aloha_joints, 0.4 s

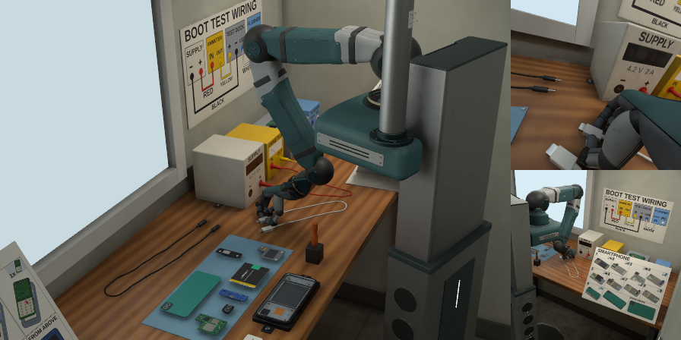R joints -18 85 128 -77 38, 372 133 816, 11 43 -90, 98 -21 2, 7, tips 19 29 106, 18 58 108, 6 43 74. Torso joints 835. Base. Camera -764 1199 1755, 66 -61 -45, -69 -72 -4
[-0.305, 1.475, 2.228, -1.352, 0.670, 0.07, 0.019, 0.029, 0.106, 0.018, 0.058, 0.108, 0.006, 0.043, 0.074, 0.835, 0.000, 0.000, 0.000]

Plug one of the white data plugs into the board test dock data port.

[-0.307, 1.484, 2.220, -1.350, 0.671, 0.00, 0.018, 0.037, 0.103, 0.020, 0.051, 0.104, 0.006, 0.043, 0.071, 0.835, 0.000, 0.000, 0.000]
